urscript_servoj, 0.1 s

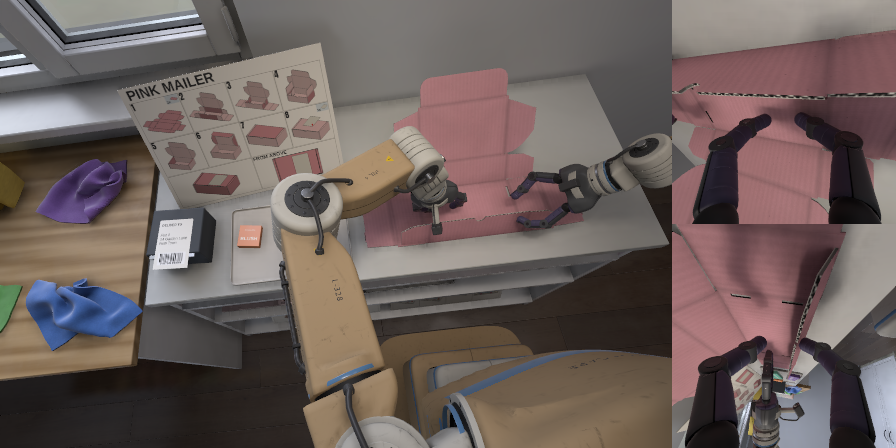R joints 73 35 -80 99 -57 -4 -35, 419 -84 821, 12 57 -81, -99 1 -14, 37, tips 0 -29 146, 0 25 147. L joints 87 17 -102 82 -54 -2 61, 458 69 785, 14 -34 -93, 8 94 -33, 27, tips 0 21 145, 0 -23 146. Torso joints 439. Base. Camera 107 282 1559, 40 4 -91, -9 -99 -8
servoj([1.2703, 0.6136, -1.3939, 1.7344, -0.9918, -0.0748, -0.6153]) # right
rq_move(180) # right
set_thumb([0.000, -0.029, 0.146]) # right
set_index([0.000, 0.025, 0.147]) # right
servoj([1.5165, 0.2967, -1.7780, 1.4375, -0.9475, -0.0408, 1.0697]) # left
rq_move(201) # left
set_thumb([0.000, 0.021, 0.145]) # left
set_index([0.000, -0.023, 0.146]) # left
set_torso([0.439])
set_base([0.000, 0.000, 0.0000])

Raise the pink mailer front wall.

servoj([1.2286, 0.6788, -1.3894, 1.8917, -0.9686, -0.1577, -0.5871]) # right
rq_move(192) # right
set_index([0.000, 0.019, 0.146]) # right
servoj([1.4857, 0.2976, -1.7877, 1.4212, -0.9183, -0.0411, 1.0490]) # left
rq_move(160) # left
set_thumb([0.000, 0.040, 0.150]) # left
